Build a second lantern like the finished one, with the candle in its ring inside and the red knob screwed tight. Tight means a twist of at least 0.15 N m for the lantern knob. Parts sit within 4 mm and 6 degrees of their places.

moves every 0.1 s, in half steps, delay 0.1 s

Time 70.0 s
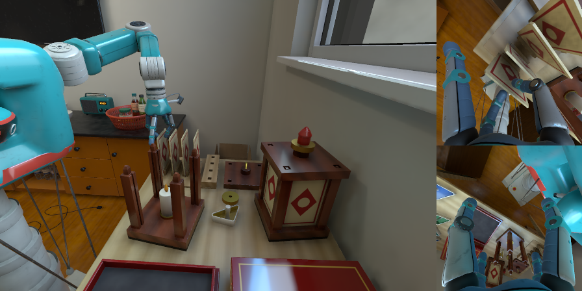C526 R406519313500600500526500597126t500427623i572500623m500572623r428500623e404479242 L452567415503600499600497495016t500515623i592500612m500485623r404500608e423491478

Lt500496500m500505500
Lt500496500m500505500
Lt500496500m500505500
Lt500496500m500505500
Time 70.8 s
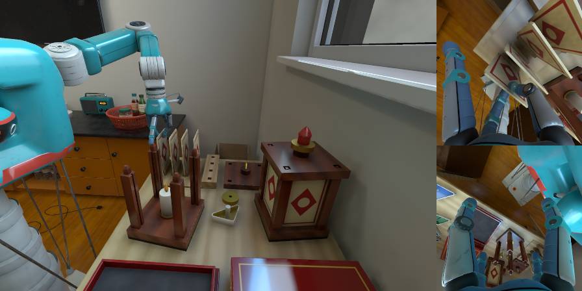C526 R406519313500600500526500597126t500427623i572500623m500572623r428500623e404479242 L452567415504600499600496495000t500507624i592500612m500493625r404500608e423490478

Lt500479484i497500502m500530474r505500504
Li494500505m500528476r505500504
Li494500504m500529476r505500504
Li497500502r505500504
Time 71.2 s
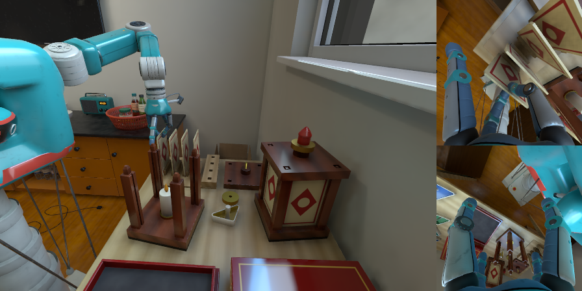C526 R406519313500600500526500597126t500427623i572500623m500572623r428500623e404479242 L452567415503600500600496495000t500505622i589500615m500495623r408500612e423491478

Li498500501r506500504
Li496500503r506500504
L498484499i495500503r506500503
L500468500i496500502r506500503
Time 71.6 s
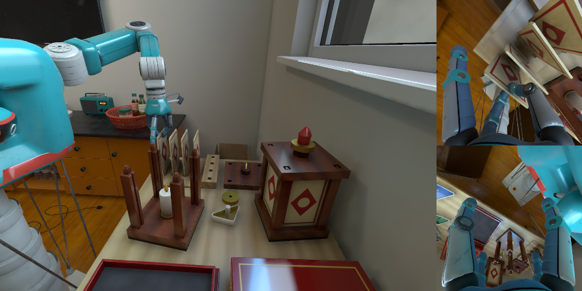C526 R406519313500600500526500597126t500427623i572500623m500572623r428500623e404479242 L452567415503600500600497495000t500505622i585500617m500495623r415500617e423491478

L499452502i499500500r506500503
L500436500i499500501r505500503
L500418496i497500502r504500502
L499402488i497500501r503500502
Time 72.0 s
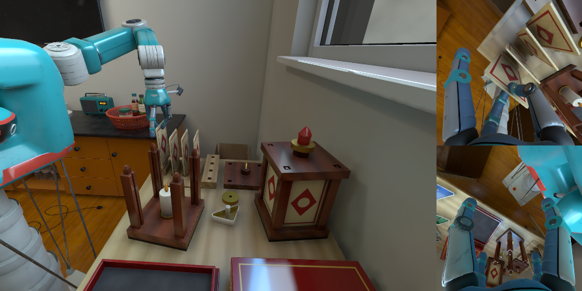C526 R406519313500600500526500597126t500427623i572500623m500572623r428500623e404479242 L452557415504600500600496495000t500505622i582500619m500495623r422500620e420488479

L501398476500502500500i501500499
L503400463500504500500i501500499
L504408446499506502500i498500501e559486462
L503420430501506503500e572478449
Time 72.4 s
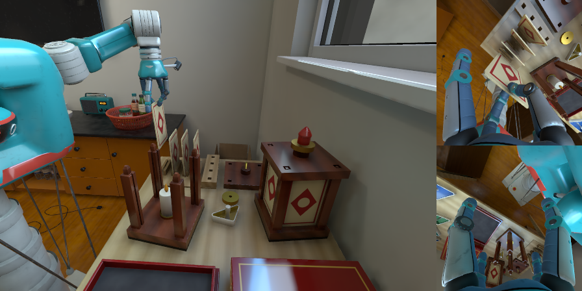C526 R406519313500600500526500597126t500427623i572500623m500572623r428500623e404479242 L453536410504600499600496494000t500505622i580500620m500495623r424500622e422486477

L506434416502506501500
L506448407500506500500
L504460402499508502500
L505468400499508502500
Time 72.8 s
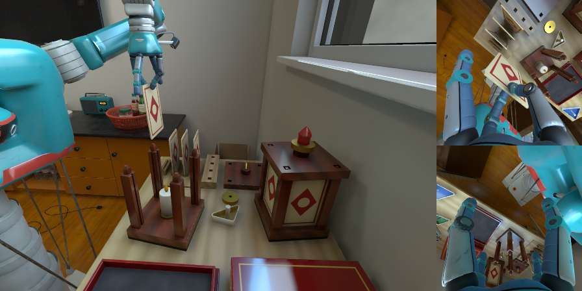C526 R406519313500600500526500597126t500427623i572500623m500572623r428500623e403479242 L454521392503600499599497489000t500505622i578500621m500495623r424500622e439481462

L505474395500508500500
L505478395500508500500
L506486398499508502500e538482401
L505496409499508502500
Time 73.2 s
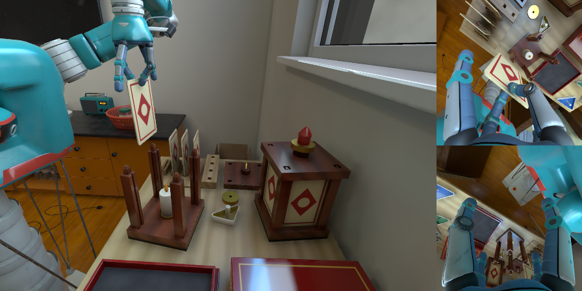C526 R406519313500600500526500597126t500427623i572500623m500572623r428500623e403479242 L455516369502600500598498482000t500505622i577500621m500495623r424500622e453477440

L501512445
L499524479
L498520499
L499508502
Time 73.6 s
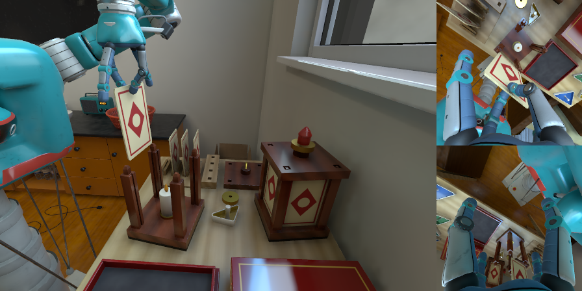C526 R406519313500600500526500597126t500427623i572500623m500572623r428500623e404479242 L456518356500600500598499479000t500505622i577500621m500495623r424500622e457476427

L499500502
hold
L497498501
hold
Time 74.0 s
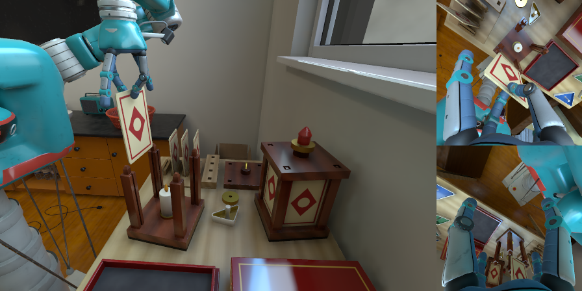C526 R406519313500600500526500597126t500427623i572500623m500572623r428500623e404479242 L456520356501600499598499479000t500505622i577500621m500495623r424500622e458477428

hold
hold
L499502502
L499508502
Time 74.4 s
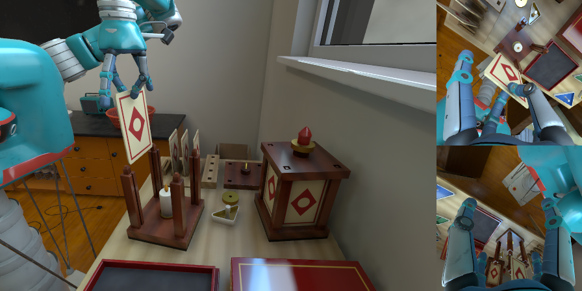C526 R406519313500600500526500597126t500427623i572500623m500572623r428500623e404479242 L456520356501600499598499479000t500505622i577500621m500495623r424500622e458477428

L497510501501500503500
L497510501
L498506499
L498502499
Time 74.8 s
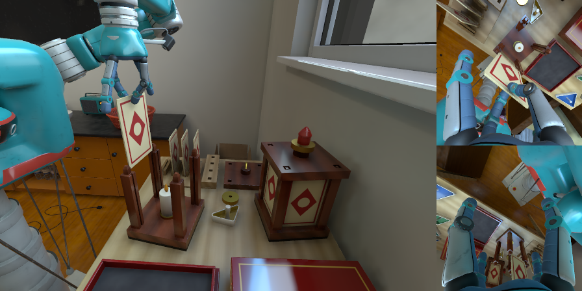C526 R406519313500600500526500597126t500427623i572500623m500572623r428500623e404479242 L456523356499600500598501479000t500505622i577500621m500495623r424500622e458478428

L497500501
hold
hold
hold
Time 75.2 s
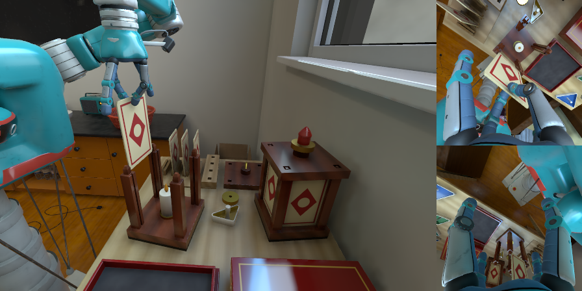C526 R406519313500600500526500597126t500427623i572500623m500572623r428500623e404479242 L456523356499600500598501479000t500505622i577500621m500495623r424500622e458479428

hold
L500498500
L499502502
L499504502
L499504502
L497504501
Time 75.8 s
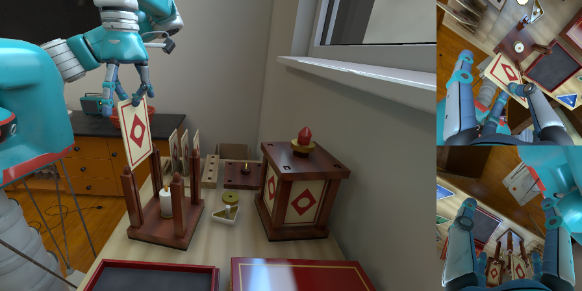C526 R406519313500600500526500597126t500427623i572500623m500572623r428500623e404479242 L456524356499600500598501479000t500505622i577500621m500495623r424500622e459479428

L497504501
hold
hold
hold
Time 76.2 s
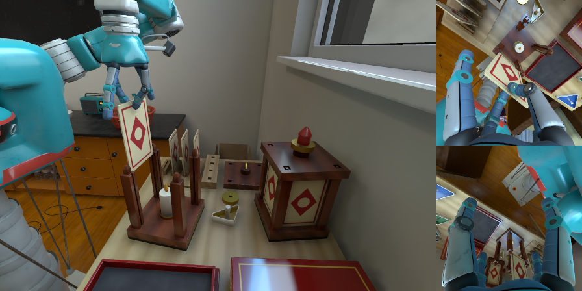C526 R406519313500600500526500597126t500427623i572500623m500572623r428500623e404479242 L456525356499600500598501479000t500505622i577500621m500495623r424500622e459479428

L500506500502502501500
L500516500
L499526502
L497536501499500502500
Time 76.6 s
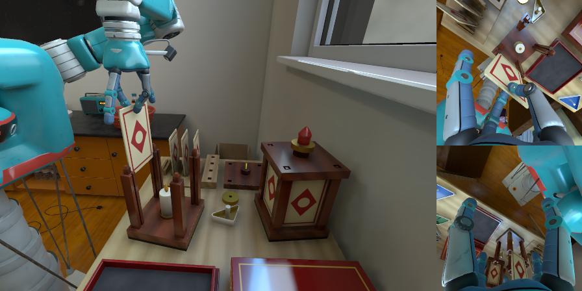C526 R406519313500600500526500597126t500427623i572500623m500572623r428500623e404479242 L456528356499600500598501478000t500505622i577500621m500495623r424500622e459480428

L497546501
L497554501
L498560499
L498560499
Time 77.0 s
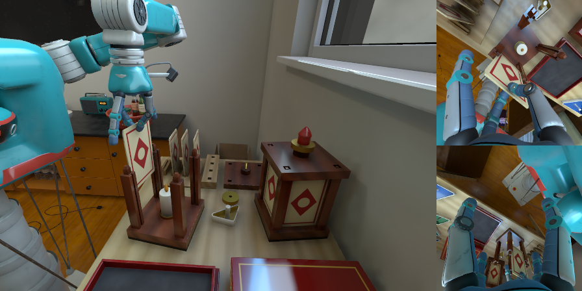C526 R406519313500600500526500597126t500427623i572500623m500572623r428500623e404479242 L456539356498600500598502478000t500505622i577500621m500495623r424500622e461486428

L497558501
L499558502
L499554502
L497548501e505520498
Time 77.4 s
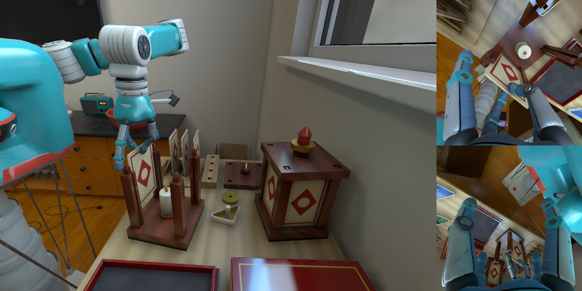C526 R406519313500600500526500597126t500427623i572500623m500572623r428500623e404479242 L456553356498600500598502478000t500505622i577500621m500495623r424500622e463492428

L497536501
L497522501
L497512501
L497508501
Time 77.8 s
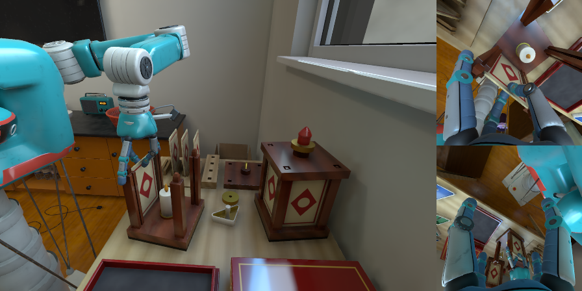C526 R406519313500600500526500597126t500427623i572500623m500572623r428500623e404479242 L456561356498600500598502478000t500505622i577500621m500495623r424500622e464496427

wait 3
Lt500485490m500523484
Lt500495497m500508495
Lt500501500i499500500m500499500
Lt500502500i499500500m500498500
Lt500503500i501500500m500497500
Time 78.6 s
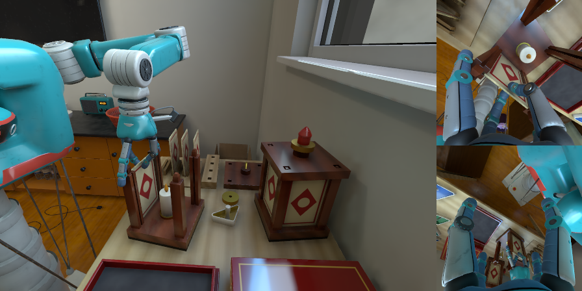C526 R406519313500600500526500597126t500427623i572500623m500572623r428500623e404479242 L456561356498600500598502478000t500506622i578500621m500494623r424500622e464497427

L500500500t500504500i500500501m500496500
Lt500507500i507500496m500493500r495500497
Lt500505500i513500491r487500492
Li515500489r486500491
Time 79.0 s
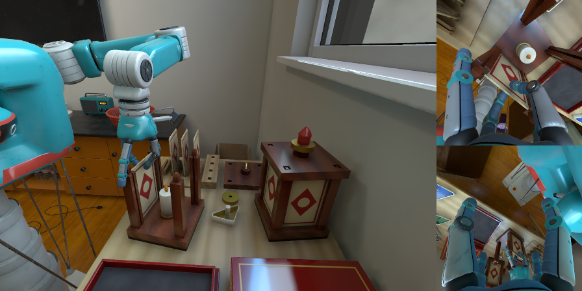C526 R406519313500600500526500597126t500427623i572500623m500572623r428500623e404479242 L456562356498600500598502478008t500511623i581500620m500490623r423500621e464497427

Li511500492r488500492
Li506500495r491500493
Lt500501501r494500495
hold
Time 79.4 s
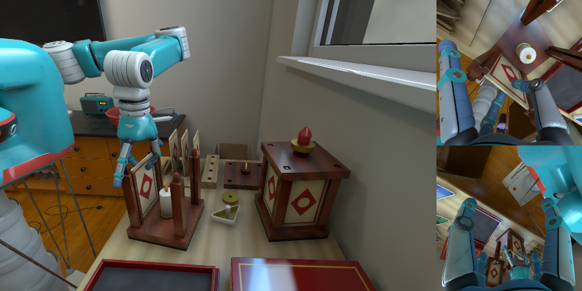C526 R406519313500600500526500597126t500427623i572500623m500572623r428500623e403479242 L456562356498600500598502478015t500514622i595500609m500486623r408500612e464497427

Li502500498r498500498
hold
L499494502
L499484502r499500500
L499466502
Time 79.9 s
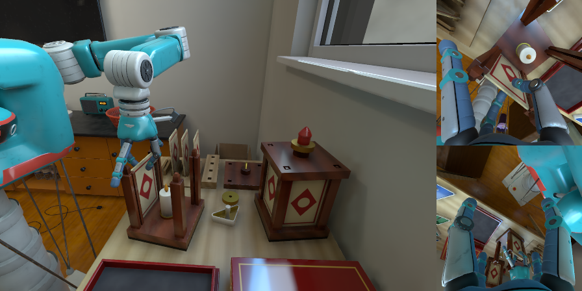C526 R406519313500600500526500597126t500427623i572500623m500572623r428500623e403479242 L456562356498600500598502478016t500515623i595500610m500486623r404500609e464497427

L499440506
L500426518501498498500
L502442550501496498500
L506468583501494498500
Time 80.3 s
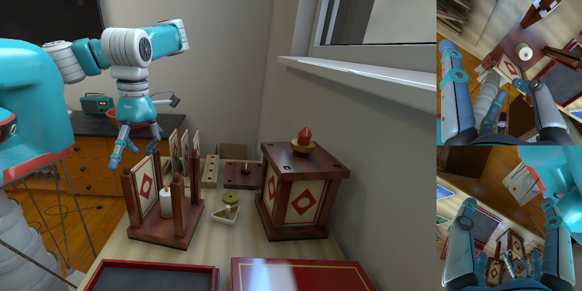C526 R406519313500600500526500597126t500427623i572500623m500572623r428500623e403479242 L456550358499600500598501479016t500515623i595500610m500486623r403500608e462491430

L509488603499492497500
L508498605499492497500
L507504602501492498500e438494594
L507508602501492498500
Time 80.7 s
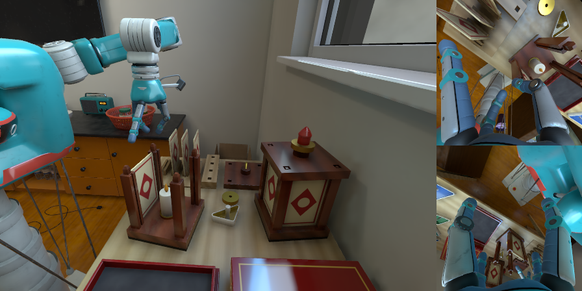C526 R406519313500600500526500597126t500427623i572500623m500572623r428500623e403479242 L458547378501600500599499484016t500515623i595500610m500486623r404500608e453490450

L509512603501492498500
L508514600499492497500
L508516596499492497500
L507520589501492498500
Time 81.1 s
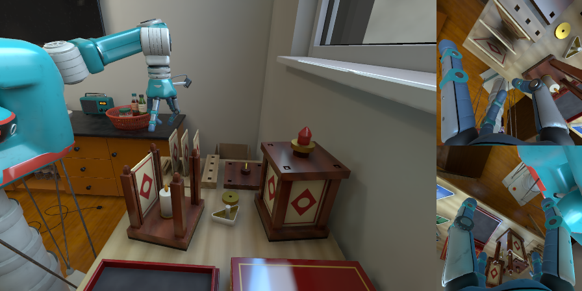C526 R406519313500600500526500597126t500427623i572500623m500572623r428500623e404479242 L461550401502600500599498490016t500515623i595500610m500486623r404500608e436489469

L505524558
L502524528500498500500
L500516509
L499510502
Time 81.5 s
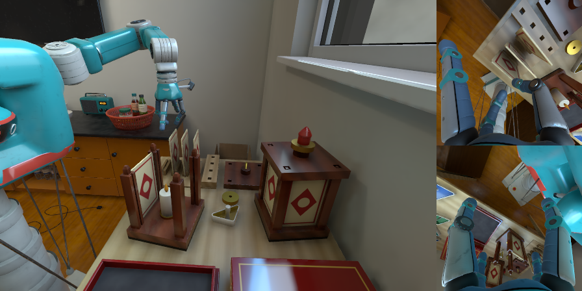C526 R406519313500600500526500597126t500427623i572500623m500572623r428500623e404479242 L462555414503600500600497494016t500515623i595500610m500486623r404500608e425489476

hold
hold
hold
hold
hold
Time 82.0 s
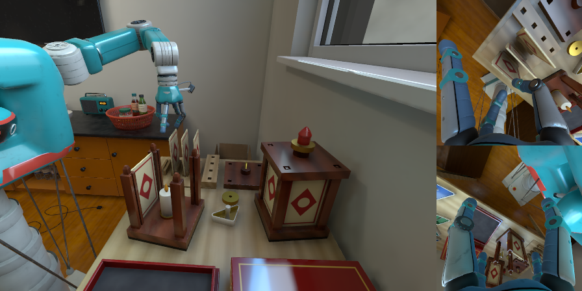C526 R406519313500600500526500597126t500427623i572500623m500572623r428500623e404479242 L462557414503600500600497494016t500515623i595500610m500486623r404500608e425489476

L497506501
L497518501
L497530501
L498536499498498499500
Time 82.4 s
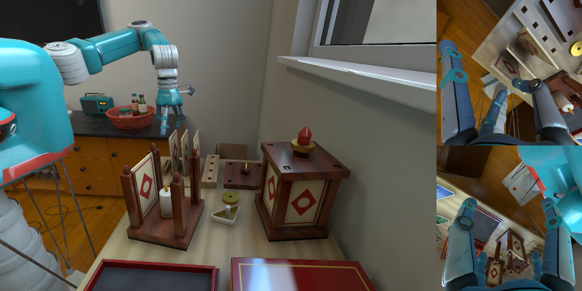C526 R406519313500600500526500597126t500427623i572500623m500572623r428500623e404479242 L462560414503600500600497494016t500515623i595500610m500486623r404500608e426490476

L498530499
L499522502
L500512500
L503504499
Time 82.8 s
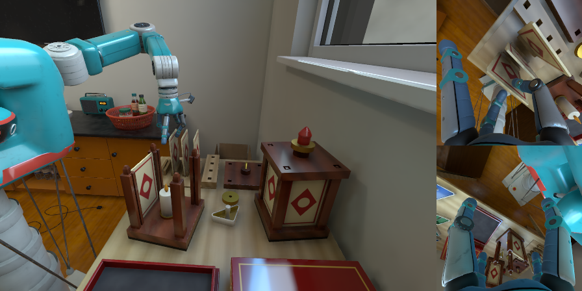C526 R406519313500600500526500597126t500427623i572500623m500572623r428500623e404479242 L462566414503600499600497495016t500515623i595500610m500486623r404500608e427492476

L502500501
hold
hold
Lt500495500i502500498m500504500
Lt500494500m500505500
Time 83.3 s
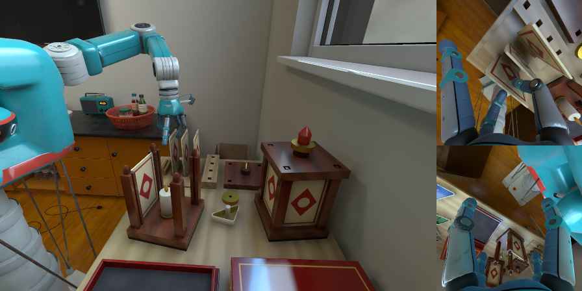C526 R406519313500600500526500597126t500427623i572500623m500572623r428500623e404479242 L462567414503600499600497495016t500515623i595500610m500486623r404500608e428492476

Lt500494500m500505500
Lt500494500m500505500
Lt500494500i502500498m500505500
Lt500494500m500505500
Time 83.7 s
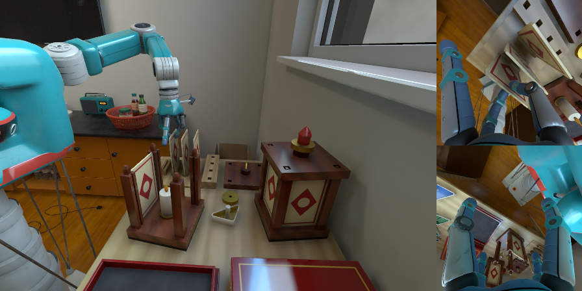C526 R406519313500600500526500597126t500427623i572500623m500572623r428500623e404479242 L462567414503600499600497495004t500508624i594500610m500490623r404500608e428492476

Lt500498499m500503499
Lt500491494i501500499m500514491r501500501
Lt500484488i499500501m500524482r504500503
Lt500478483i496500503m500530475r506500505
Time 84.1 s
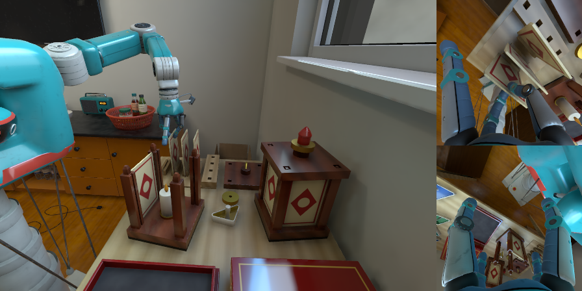C526 R406519313500600500526500597126t500427623i572500623m500572623r428500623e404479242 L462567414503600499600497495000t500505623i594500611m500493623r404500609e428492476

L498498499i494500504
L498496499i494500504r505500504
L500484500t500480485i494500504r505500504
L500468500i494500504r506500504
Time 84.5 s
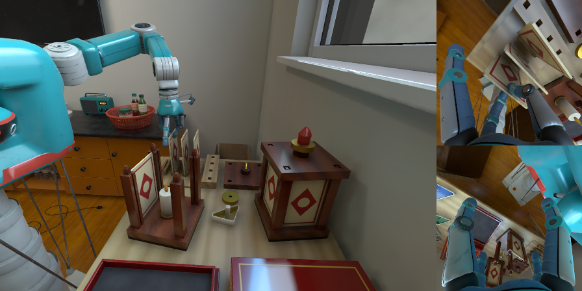C526 R406519313500600500526500597126t500427623i572500623m500572623r428500623e404479242 L462567414503600499600497495000t500504623i587500615m500494623r410500614e428492476

L500454500i494500503r506500504
L498440499i494500503
L499420497500502500500i494500503r504500502
L498404495500506500500i495500503
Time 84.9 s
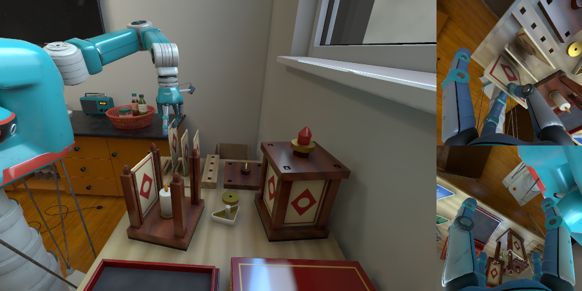C526 R406519313500600500526500597126t500427623i572500623m500572623r428500623e404479242 L463556414503600499600497495000t500504623i580500619m500494623r416500618e426490476

L500398487502510501500i496500502r503500502
L501400476502516501500r504500502
L503406463500524500500e534484472
L503414454500532500500r501500501e539478466
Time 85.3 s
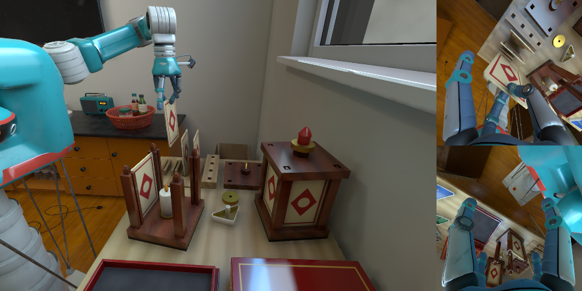C526 R406519313500600500526500597126t500427623i572500623m500572623r428500623e404479242 L463534410503600499599497485000t500504623i576500622m500494623r421500621e426487475

L502428447502536501500r501500500
L503446445502536501500
L503460445502534501500r499500499
L502468447500534500500r501500500
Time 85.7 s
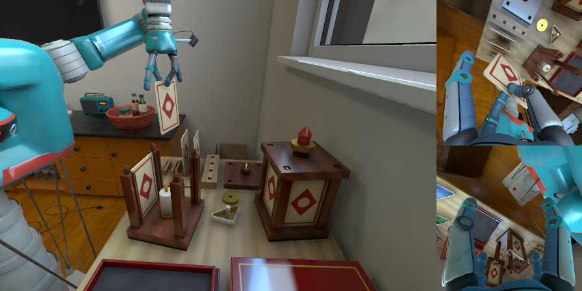C526 R406519313500600500526500597126t500427623i572500623m500572623r428500623e404479242 L463520398503600500591498459000t500504623i575500622m500494623r423500621e436482466

L502474447500536500500
L502480447500536500500
L500484446500536500500
L500488446500536500500
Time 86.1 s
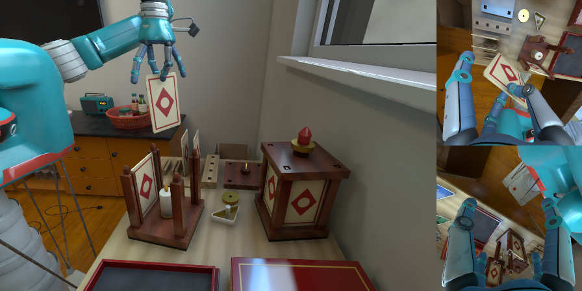C526 R406519313500600500526500597126t500427623i572500623m500572623r428500623e403479242 L464515387502600500577498436000t500504623i575500622m500494623r424500621e445480456

L502490447500536500500
L502492447500536500500
L502494447500536500500
L503496445500536500500
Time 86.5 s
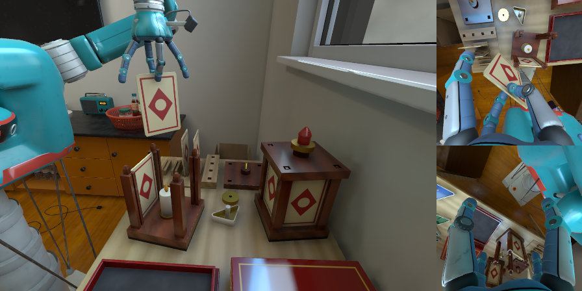C526 R406519313500600500526500597126t500427623i572500623m500572623r428500623e404479242 L464514375502600500556499417000t500504623i575500622m500494623r424500621e452480445

L502496447500536500500
L500496446500536500500e518496451
L500496446500536500500
L502496447500536500500
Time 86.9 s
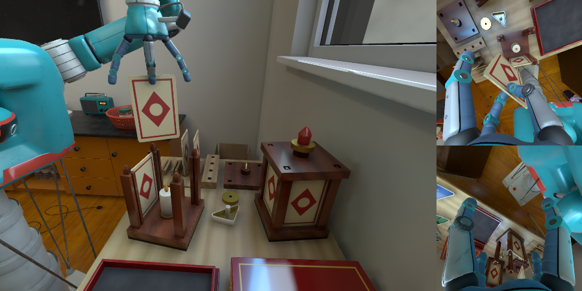C526 R406519313500600500526500597126t500427623i572500623m500572623r428500623e404479242 L465513363501600500531499405000t500504623i575500622m500494623r424500621e457480433

L502496447500534500500
L502498447500534500500e507492450
L500498446500536500500e502484452
L500500446500536500500e503492450
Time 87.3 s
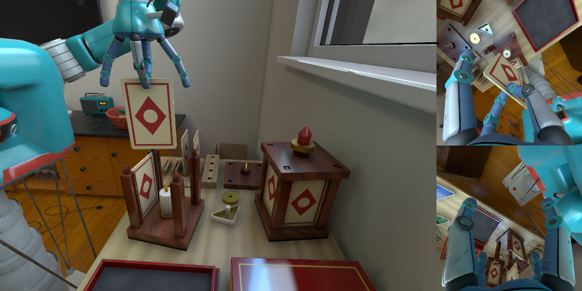C526 R406519313500600500526500597126t500427623i572500623m500572623r428500623e404479242 L466513351501600500504500400000t500504623i575500622m500494623r424500621e460479422

L501506449500534500500e506504452
L502512456500530500500
L500518473498520499500
L498522490
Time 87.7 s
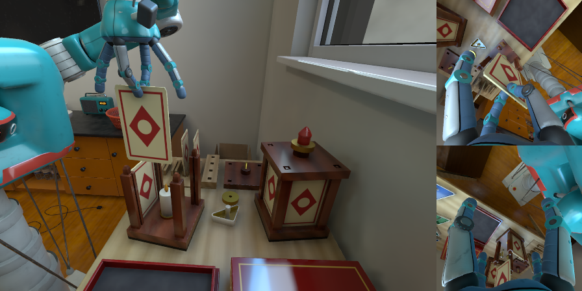C526 R406519313500600500526500597126t500427623i572500623m500572623r428500623e404479242 L466516340501600500480501402000t500504623i575500622m500494623r424500621e461479411

L497516501
L499508502
L499502502m500530475r501500501
hold
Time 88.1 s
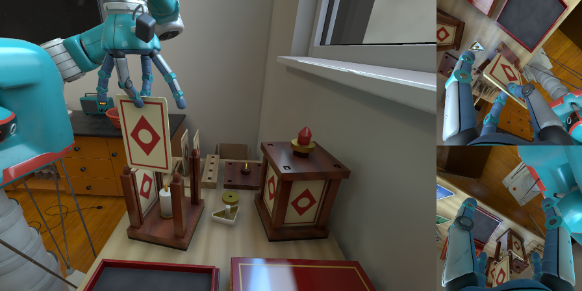C526 R406519313500600500526500597126t500427623i572500623m500572623r428500623e404479242 L466519340501600500479500402000t500504623i575500622m500494623r424500621e462481410

hold
hold
hold
L498502499502500501500
L498508499
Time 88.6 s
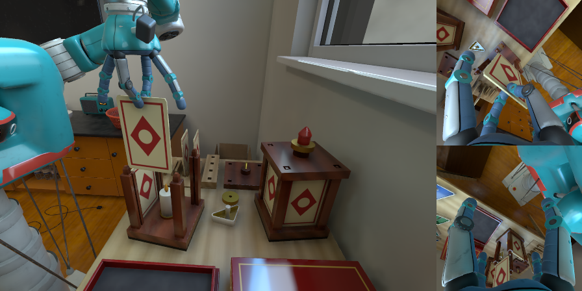C526 R406519313500600500526500597126t500427623i572500623m500572623r428500623e404479242 L466519340501600500479500402000t500504623i575500622m500494623r425500622e462481410

L499510497502500501500
L499510497502500501500
L498508499
hold
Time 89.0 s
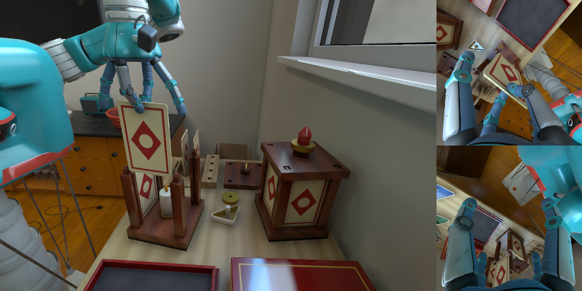C526 R406519313500600500526500597126t500427623i572500623m500572623r428500623e404479242 L466522339500600501479501402000t500504623i575500622m500494623r425500622e462482409

L497500501
hold
hold
hold
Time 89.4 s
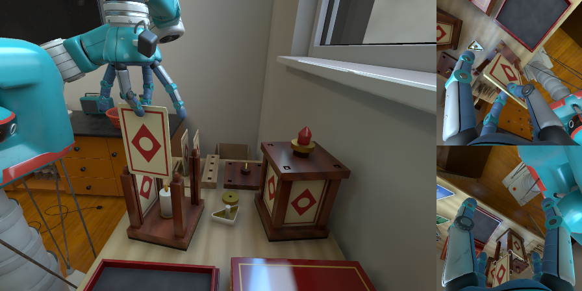C526 R406519313500600500526500597126t500427623i572500623m500572623r428500623e404479242 L466523339500600501479501402000t500504623i575500622m500494623r425500622e462483409

hold
L499498502
L499500502
L500504500
L498504499
L497504501502500501500
